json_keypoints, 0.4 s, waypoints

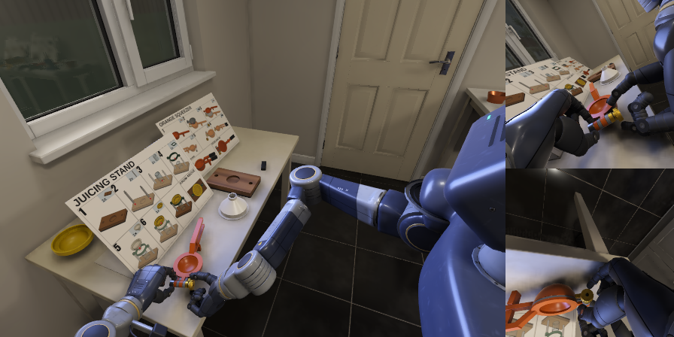R 521 87 41, 97 6 -23, -23 41 -88, 18, tips 15 24 124, 15 70 126, 6 43 74, -10 40 66, -21 39 59. L 573 118 45, 12 -50 -86, -43 75 -50, 4, tips 15 -33 123, 16 -59 125, 7 -45 63, -10 -43 56, -22 -42 51. Base. Camera 162 287 671, 49 -66 -57, -81 -58 -3
{"right": {"points": [404.7, 79.9, 69.2, 525.7, 79.3, 58.3, 516.8, 94.9, 24.7], "thumb": [15.1, 23.6, 124.3], "index": [15.2, 70.1, 125.7], "middle": [6.4, 43.1, 73.9], "ring": [-10.3, 39.7, 66.4], "little": [-21.2, 39.2, 59.5]}, "left": {"points": [557.9, 177.9, 148.4, 567.3, 127.1, 39.4, 577.8, 108.8, 51.6], "thumb": [15.0, -32.8, 123.3], "index": [15.7, -59.0, 125.2], "middle": [6.6, -45.3, 62.7], "ring": [-9.9, -42.7, 55.8], "little": [-21.9, -41.8, 50.5]}, "base": [0.0, 0.0, 0.000]}

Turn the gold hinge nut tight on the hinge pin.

{"right": {"points": [405.4, 83.2, 69.0, 525.2, 83.4, 53.1, 518.3, 95.2, 27.5], "thumb": [15.1, 28.6, 124.3], "index": [15.3, 62.0, 125.8], "middle": [6.2, 43.3, 73.5], "ring": [-10.4, 39.7, 66.4], "little": [-20.8, 39.2, 59.5]}, "left": {"points": [557.8, 178.2, 148.4, 568.2, 125.7, 40.6, 576.8, 110.7, 50.6], "thumb": [18.6, -60.8, 111.3], "index": [21.7, -30.4, 111.1], "middle": [6.6, -45.3, 62.6], "ring": [-10.0, -42.9, 55.8], "little": [-21.5, -41.8, 50.4]}}
